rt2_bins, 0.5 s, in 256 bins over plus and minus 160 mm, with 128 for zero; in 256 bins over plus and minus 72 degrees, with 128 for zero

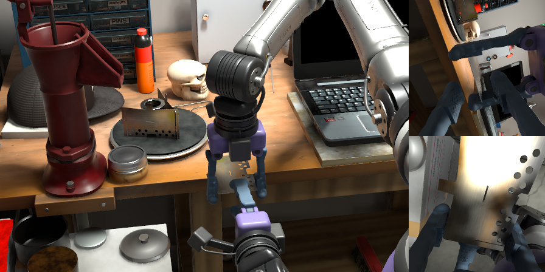R 299 -342 55, 0 -1 -100, -100 0 0, 64. L 300 -302 64, 0 -100 0, 0 0 100, 35. Camera 450 561 701, -10 -86 -51, -99 13 -3

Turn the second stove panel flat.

0 128 129 128 128 128 128 117 128 113 127 128 128 128 183
